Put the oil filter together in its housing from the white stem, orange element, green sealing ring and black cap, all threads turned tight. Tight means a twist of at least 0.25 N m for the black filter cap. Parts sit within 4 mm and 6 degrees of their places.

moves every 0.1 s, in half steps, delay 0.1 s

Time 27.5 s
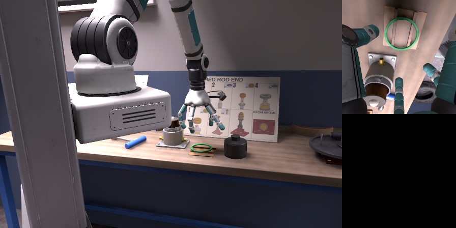C515 R524588520500600500410500457097t500439647i613463629m532544647r468544646l387464629e495443467

R505544494t500501500i501500499m503505501r497505501
R501530494t500502500m502503500r498503500
R499516496l499499498
Rl498499498
R499500498
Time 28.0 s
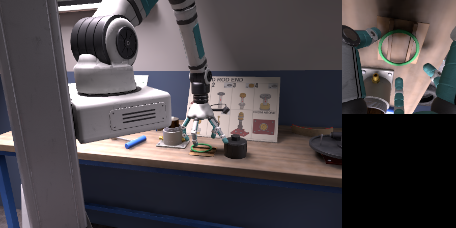C515 R526599518500600500410500457097t500443647i613464629m533546647r467546647l389464631e499450471

Rl497499497
Rl499500499
R500504497
R500514497l499500499
R499524498
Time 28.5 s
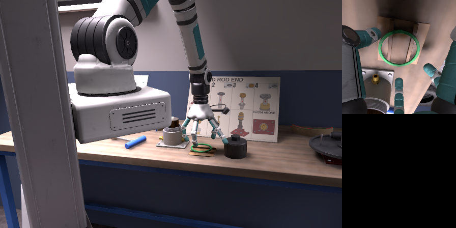C515 R526600518500600500410500457098t500443647i613464629m534546647r467546647l389464631e499450472

R499530498
R498528497l497499497
R499522496
R500512497
R500504497
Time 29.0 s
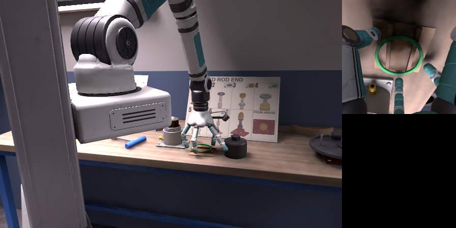C515 R526607518500600500410500457098t500443647i613464629m534546647r467546647l389464631e501455475

hold
R499498498
hold
Rt500504500m498497500r502497500l499500499
Rt500505500m497496500r503496500
Rt500505500r503496500
Rt500505500m497496500r503496500
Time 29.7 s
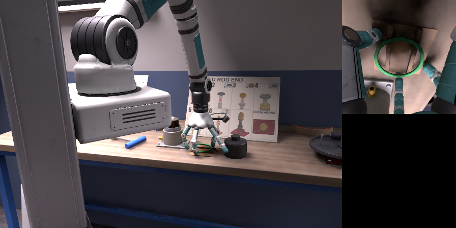C515 R526608518500600500410500457093t500446647i613464629m532544647r468544647l389464631e501456475

Rt500501500m499499500r501499500
Rt500502500i498500502m499498500r501499500l499500499
Rt500502500i500499500m498498500r501498500l498499498
Ri499500501m499499500l499499499
Ri499500501m499499500
Rt500502500i498501502m499498500l501500500
Ri498501502r501499500
hold
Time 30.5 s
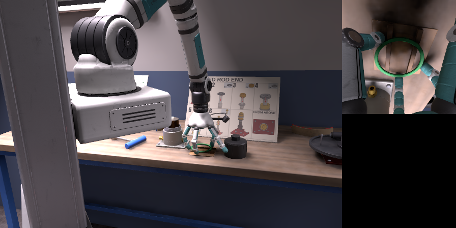C515 R526608518500600500410500457084t500451647i612464630m530541647r470541647l389464631e501456475

Rt500502500r501498500l502501502
Rm499499500
hold
R500492497r501499500l500500501
R500484497i500500499m499499500l499500499
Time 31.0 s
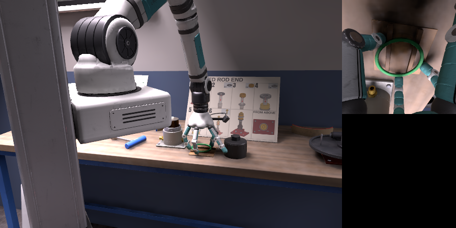C515 R526608518500600500410500457081t500452647i610464632m529540647r471539647l392465633e501456475

R499470498i501500499
R498454497l498499498
R496438498i501500500
R494424502
R486416508
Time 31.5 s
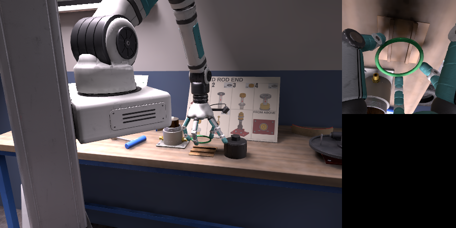C515 R526596518500600500410500457080t500453647i612464630m528539647r472539647l392465634e498449471

R473414518i500500499l497499497
R460422530
R449436538498498501500
R438454547
R428472554501496502500
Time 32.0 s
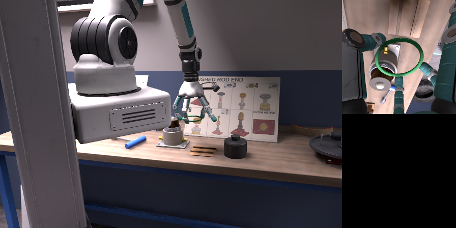C515 R516577526500600500410500456080t500453647i608465634m528539647r472539647l391464633e489438465

R426486555
R433496548500498500500
R448506537500498500500
R462516526501496502500
R478530514
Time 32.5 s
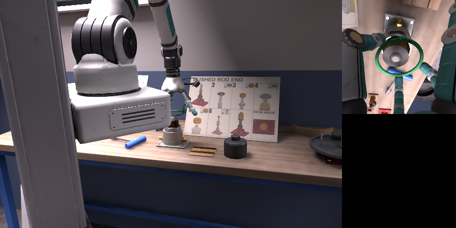C515 R499576539500600500411500454080t500453647i607465634m528539647r472539647l391465633e480439470

R491542504500498500500
R497542500500498500500
R500530497
R500516497
R499506496
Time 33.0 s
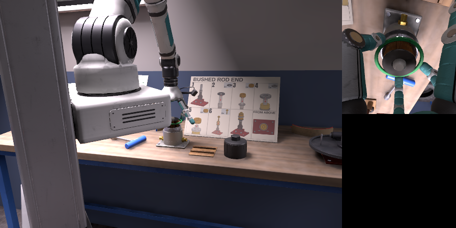C515 R498585540500600499412500452081t500452647i607465634m529539647r471539647l391465633e480445475

hold
hold
hold
R499502498
R499508498
R500510497502508499500
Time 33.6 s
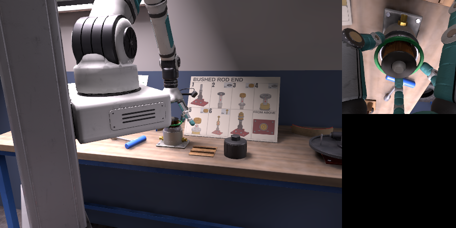C515 R498586540500600499412500452083t500451647i607465634m529540647r471540647l391465633e480446476

R500508497502516499500
R500508497500518500500
R499506498500518500500
R499506498500518500500
R498506497500518500500
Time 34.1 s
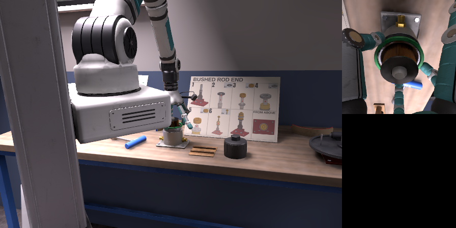C515 R498589540500600500406500465083t500451647i607465634m529540647r471541647l391465633e481448477

R499508496500520500500
R500510497502522499500
R500508497
R499506498500504500500
R499504498
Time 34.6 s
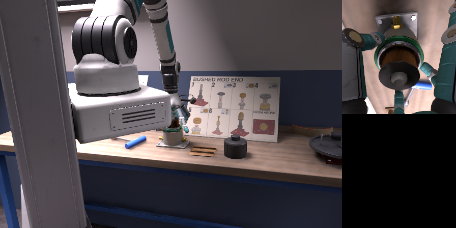C515 R498592540500600500402500480083t500451647i607465634m529540647r471541647l391465633e481449479

R499504498
hold
hold
hold
R499498496t500501500i503499497m500500501r500499500l498500498
Rt500492502i498500501m506508502r494508502l504501503
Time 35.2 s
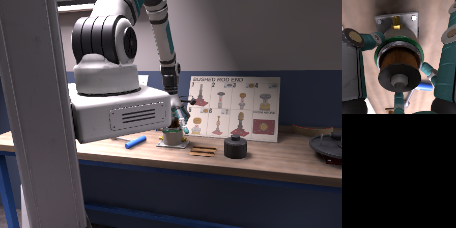C515 R498593540500600500402500480083t500451647i607465634m529540647r471541647l391465633e481450479

Rt500475503i492502506m514520503r487518503l513504509
Rt500467500i485504509m518525500r479528500l514505509
Rt500469497i487504507m518524497r484522498l516505508
Rm511516497r489515497
Rm506508497r495508497
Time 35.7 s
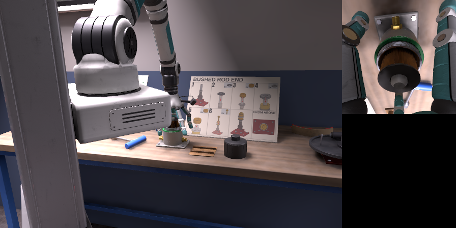C515 R498593540500600500402500480151t500415648i590470646m549567648r451567648l412471647e481450479

Ri496501501m502503499r497504499
Rt500499500i497501501
hold
R499490498t500506500i495502500m498497500r502497500l503501500
R500476497t500510500i493503500m496494500r505494500l507502500
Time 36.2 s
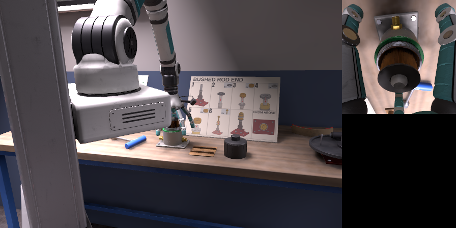C515 R498593540500600500402500480158t500410647i586472647m553573647r447573647l414472647e481450479

R505454494500496500500t500511500i491503500m494492500r506492500l509503500
R514432489500492500500t500509500i491503500m494492500r506491500l510504500
R533426478500490500500t500507500i490503500m494491500r506491500l510504500
R557434462500490500500t500505500i489503500m494491500r506491500l510504500
R580452453500490500500t500504500i489503500m494491500r506492500l510503500
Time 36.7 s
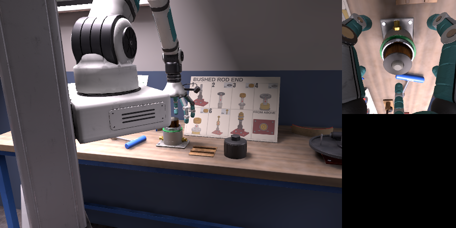C515 R501580538500600500403500475136t500425647i573476647m545562647r455561647l427476647e481442472

R591476444500488500500t500505500i490503500m494492500r506492500l510503500
R596492441500488500500t500506500i496502500m497497500r502497500l504501500
R596500441500488500500t500507500i496502500m497497500r502497500l504501500
R597504442500490500500t500499500i495502500m497496500r503496500l505501500
R597504440499490498500t500510500i479507498m488483498r513483498l521507498
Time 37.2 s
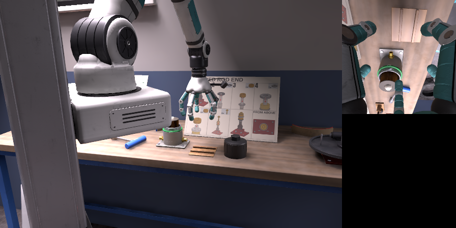C515 R528574523500600500407500464114t500434647i561480647m538552647r462552647l438480647e492437463

R597506440499488498500t500499500i499500500m500499500r501500500l501500500
R596512441499488498500t500503500i504498500
R588524447500488500500t500501499i508497500m505506500r495507500l492498500
R574538455500488500500t500501500i505498500m503504500r497504500l495499500
R549542468500492497500t500501500
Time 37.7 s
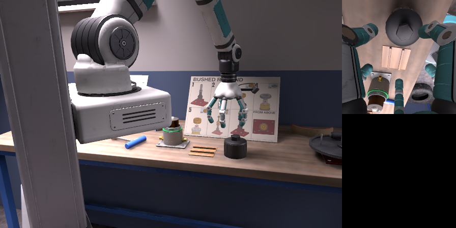C515 R553579508499600500411499454107t500437647i558481647m536549647r464550647l442481647e505441457

R522538483500496497500r499501500
R505524494i501500500
R500510497500498500500
hold
hold
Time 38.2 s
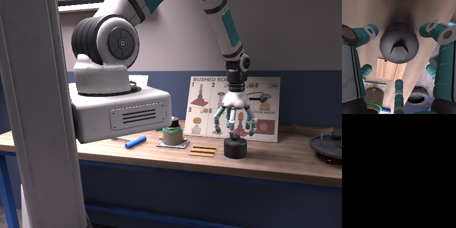C515 R558587506499600500413500450109t500437647i560480647m537551647r463551647l440481647e511446458

hold
R499510496t500503500i497501500m498498500r502497500l503501500
R499526496t500505500i496502500m497497500r502496500l504501500
R499540496i496502500r503496500l504501500
R498546497t500504500i495502500m497496500r503496500l504501500
R498546497t500504500i495501500m497496500r503496500l505501500
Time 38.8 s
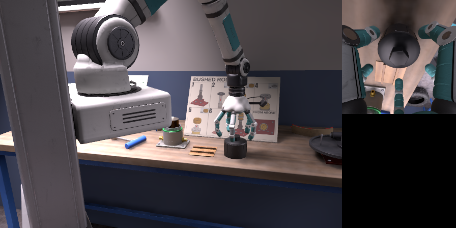C515 R558592505500600500413499450102t500441647i557482647m535548647r465548647l443482647e513450460

R499540498t500504500i495501500m497496500r503496500
R500528497t500505500i495501500m497496500r503496500l505501500
R500516497t500505500i495502500m497496500r503496500l505502500
Rt500505500i495502500m497496500r503496500l505502500
Rt500505500i495502500m497496500r503496500l505502500
